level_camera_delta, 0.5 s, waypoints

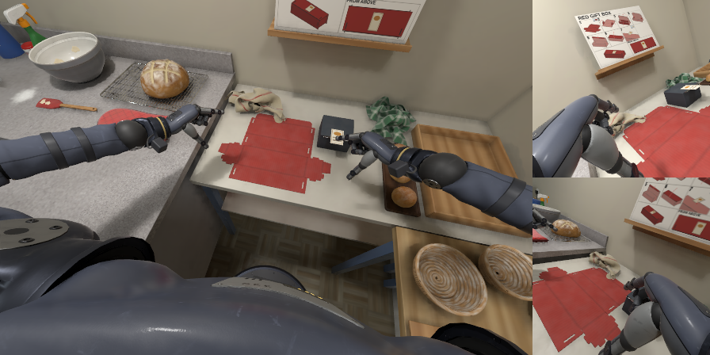R 226 468 345, -46 86 20, -20 -32 93, 72, tips 15 -12 123, 15 106 124, 6 43 75, -10 40 66, -22 39 60. L -166 466 452, 57 79 25, -45 55 -71, 72, tips 15 12 123, 15 -106 124, 6 -44 74, -10 -40 66, -21 -39 60. Base. Camera 634, 0 86 51, 100 0 0

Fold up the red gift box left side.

R460537523507458459499t500500500i500500500m500500500r500500500l500500500 L526534500515546545500t500500500i500500500m500500501r500500501l500500500 B500500500
